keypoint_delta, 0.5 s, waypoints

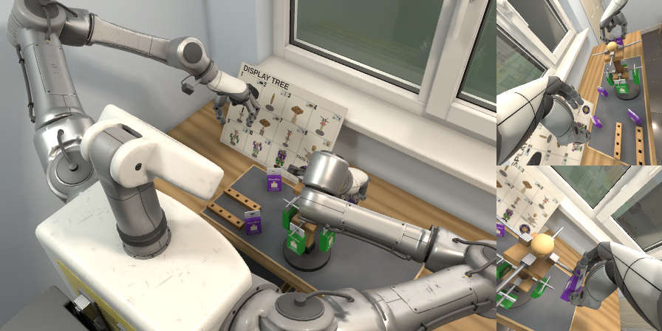R 193 900 721, 6 100 -7, 65 1 76, 40, tips 14 22 134, 26 77 135, 7 78 135, -11 47 60. L -72 838 977, 0 100 0, -100 0 0, 53, tips 13 -16 134, 26 -85 136, 7 -86 136, -11 -44 71. Base. Camera 1192, -3 72 69, 100 5 0

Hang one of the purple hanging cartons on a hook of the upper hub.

R476508520509500511491500489t501516497i499493499m500493498r500499500 L499501501496500499505499500t499501500i500500500r499500499 B500501500
